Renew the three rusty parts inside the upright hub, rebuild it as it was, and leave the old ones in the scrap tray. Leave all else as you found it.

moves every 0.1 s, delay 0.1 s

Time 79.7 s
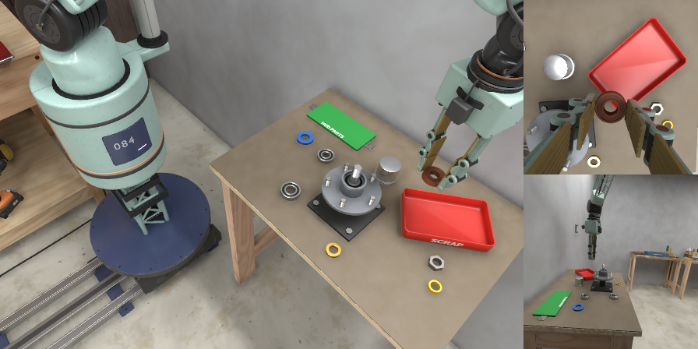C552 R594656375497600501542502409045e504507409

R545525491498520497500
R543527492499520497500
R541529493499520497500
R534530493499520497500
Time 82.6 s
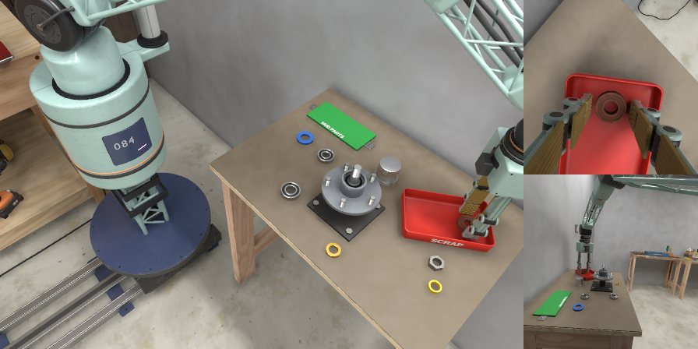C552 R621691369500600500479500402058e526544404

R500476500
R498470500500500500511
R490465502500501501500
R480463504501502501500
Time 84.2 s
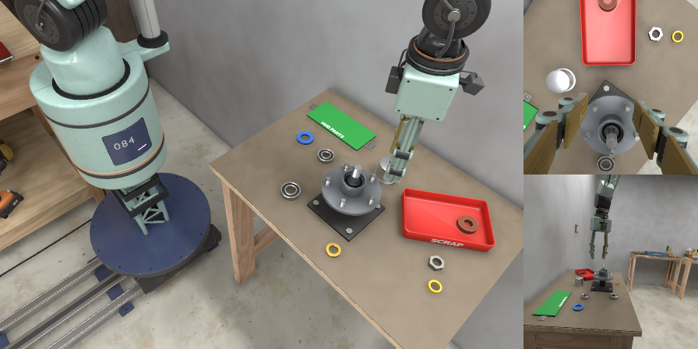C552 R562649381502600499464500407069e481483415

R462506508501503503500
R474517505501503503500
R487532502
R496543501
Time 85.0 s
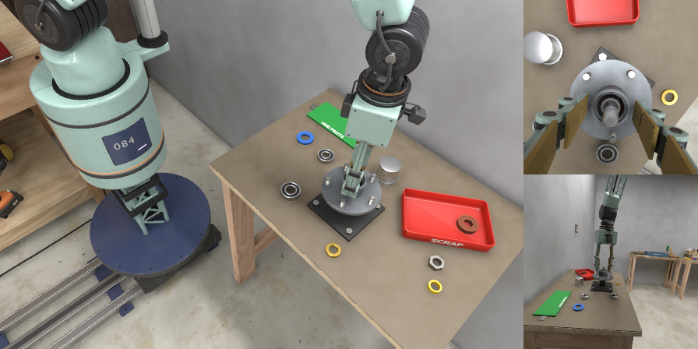C552 R550670383499600500460500408069e487489411

hold
hold
hold
R500500500500500499460
R500500500500500500460
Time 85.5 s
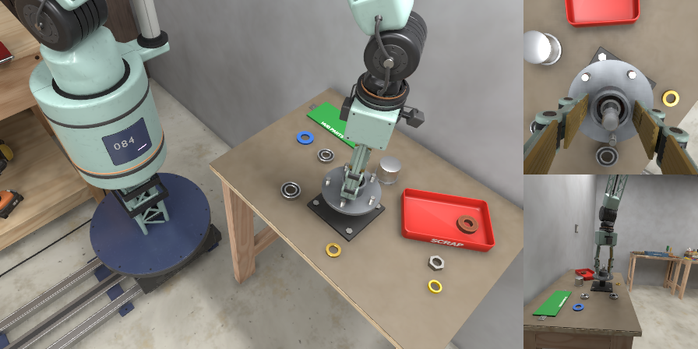C552 R550670383500600500460500408069e487489410

R500500500500501500460
R501500500500501500460
R500500500500500500490
R500500500500500500490
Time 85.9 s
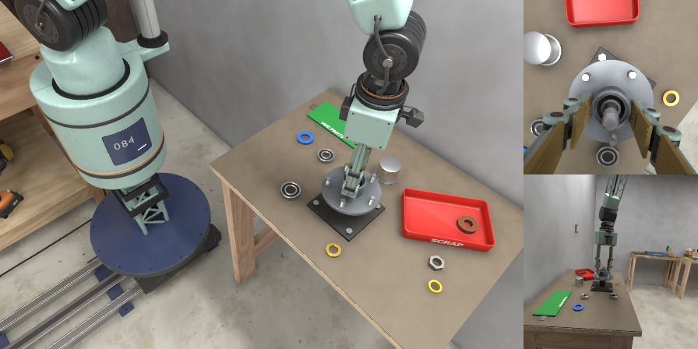C552 R550670383500600500460500409057e487489410

R500500500500500500490
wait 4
R500497500
R500494500
R500488500
R500480500
R500472500
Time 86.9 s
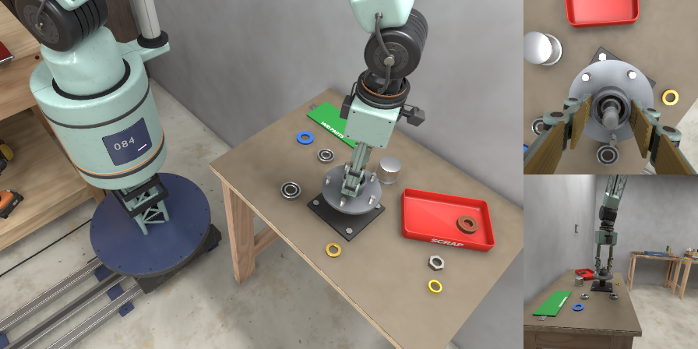C552 R549667383499600500460500409057e485488411

R501463499
R500455500
R500451500
R500453500
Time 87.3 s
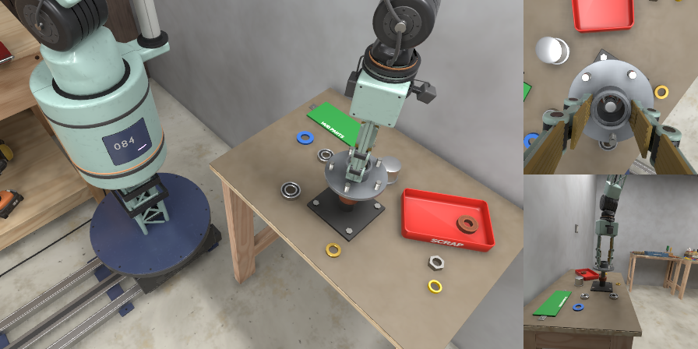C552 R550651383499600500460500409057e476479415

R501457498
R503465493
R506473485
R512486471
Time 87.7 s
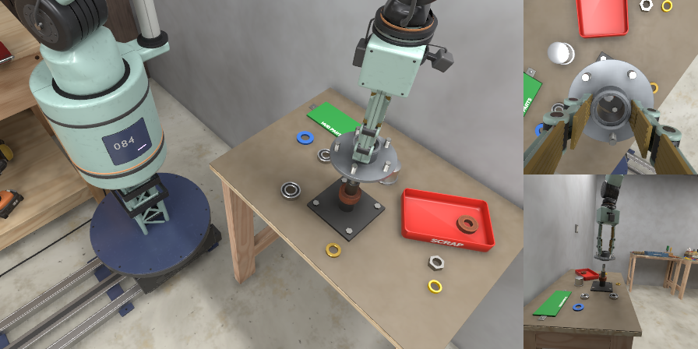C552 R551636380499600500460500408057e470475417

R515497461
R517508457
R516513458
R515517460
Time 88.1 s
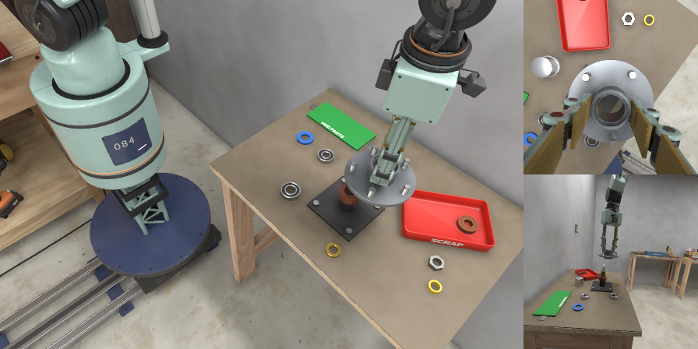C552 R558640362499600502460501409057e477483405

R515520462
R514523464
R513527467
R510532473
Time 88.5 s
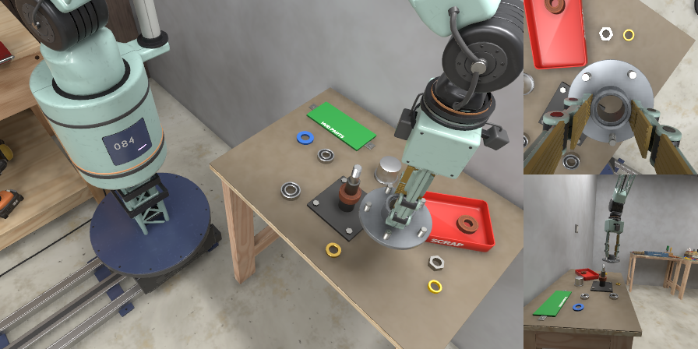C552 R564652347499600501460501408057e485495394

R507535480
R504537491
R501538498
R500537501
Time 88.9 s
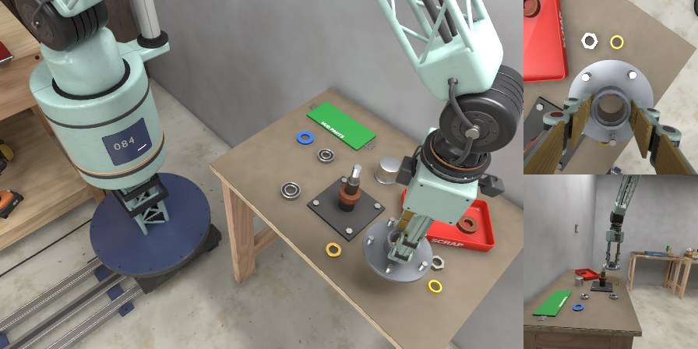C552 R566670341500600500460500409057e493506387

R499533502
R499525502
R500515501
R500506501
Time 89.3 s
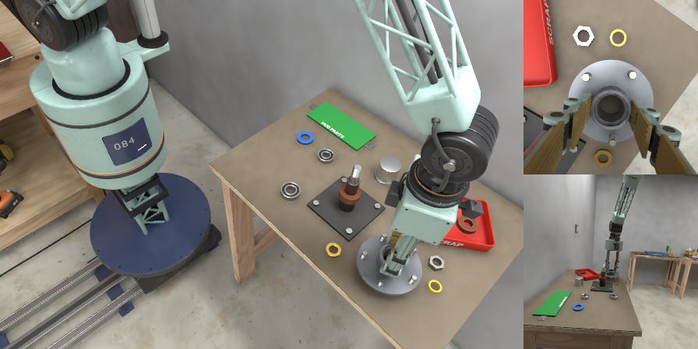C552 R566683341500600500460500409057e497513385

R500501500
hold
hold
hold
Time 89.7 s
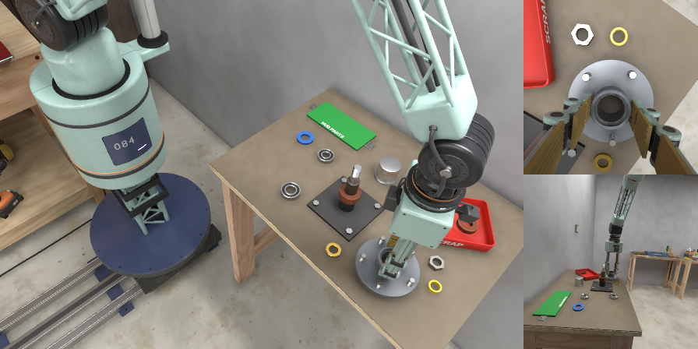C552 R566685341500600500460500409057e498514384

hold
R500500501500500500512
hold
hold
hold
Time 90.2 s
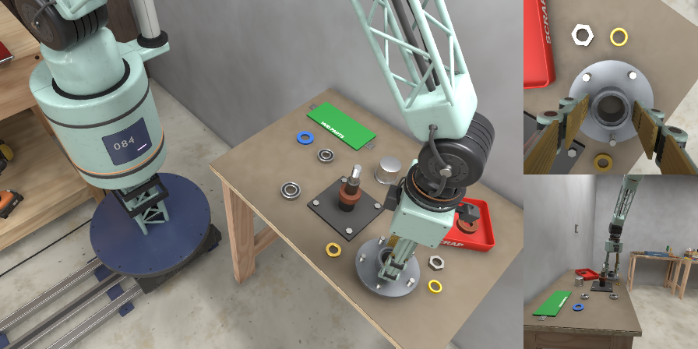C552 R566685341500600500460500409069e498514384

R499493500
R500478500
R498464504500502500479
R496460511500505500500
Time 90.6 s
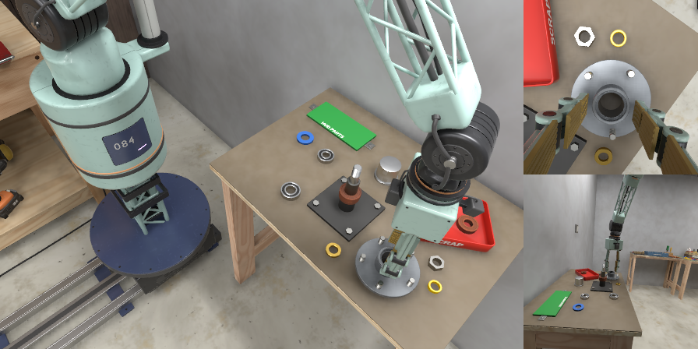C552 R566676342500600500459500409069e495509387

R492462520500508500500
R489464528500508501500
R487467533501508501500
R486470536501509501500
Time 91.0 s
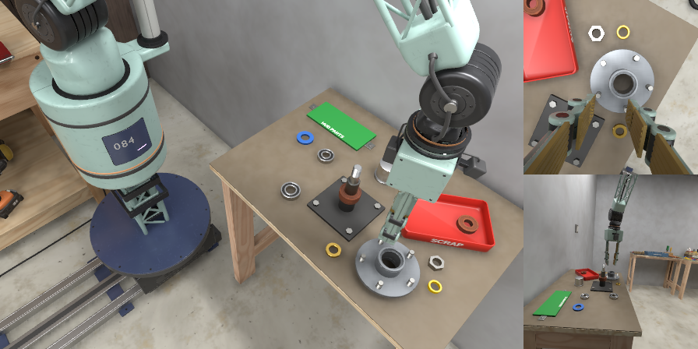C552 R562660353501600499448500415048e486494397

R485473539501509501500
R485476542501508501500
R484482542502508502500
R483488542502509502500
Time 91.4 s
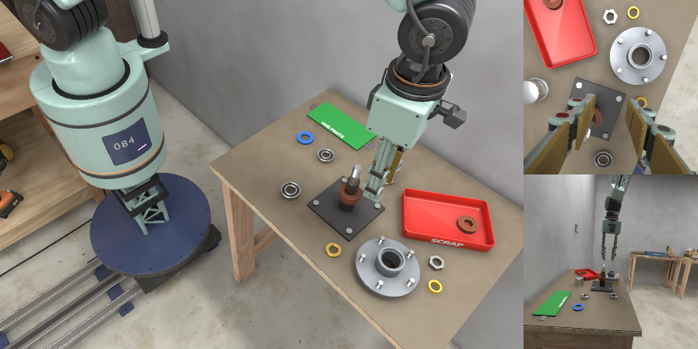C552 R555649371501600499437500422048e478482409

R486498537502509502500
R489510527501508501500
R494523515502506501500
R497532506502503501500
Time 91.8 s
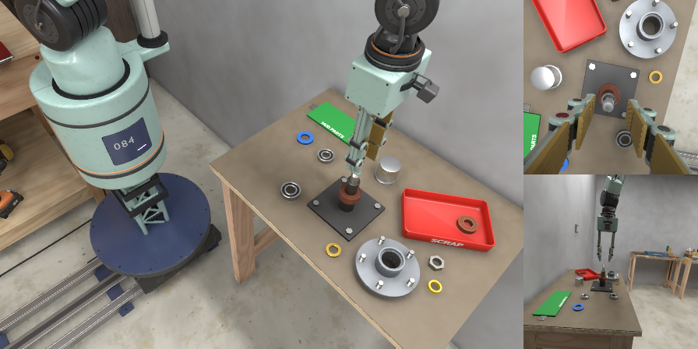C552 R550653383501600499428500430048e477480415

R500535501
R500535500
R500530500
R500523500
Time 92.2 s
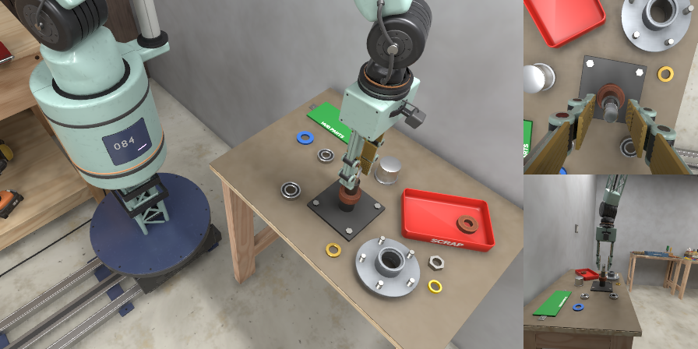C552 R550668383499600500428500431048e486488411

R500514500
R500507500
R500503500
hold
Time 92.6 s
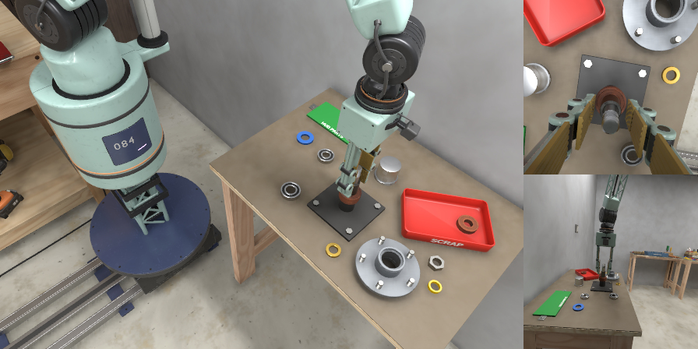C552 R550672383500600500428500431048e488490410

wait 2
R500499500500500500460
R500500500500500500460
R500500500500500500460
R500500500500500500462
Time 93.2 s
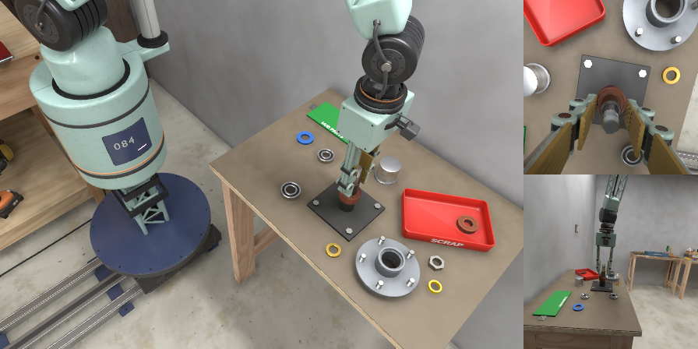C552 R550672383500600500428500431031e488490410

hold
hold
hold
hold
R500496500
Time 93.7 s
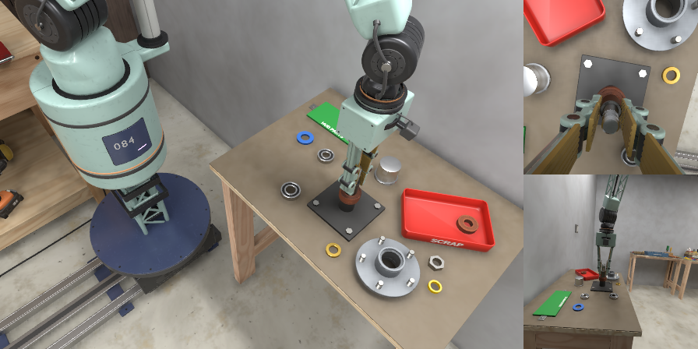C552 R550672383500600500428500431029e488490410

R500491500
R500484500
R500477500
R500466500
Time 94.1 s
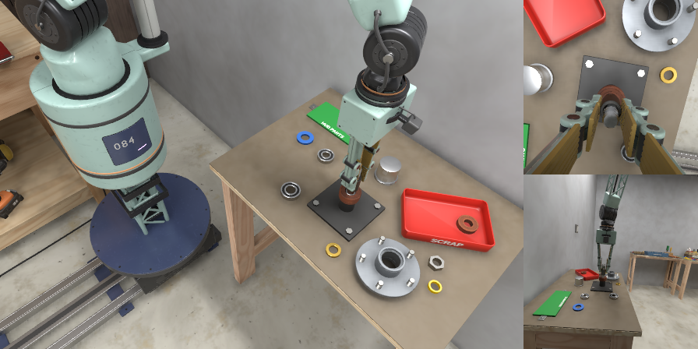C552 R550666383500600500428500431029e484486412

R500457500
R500456500
R499460501
R494469507
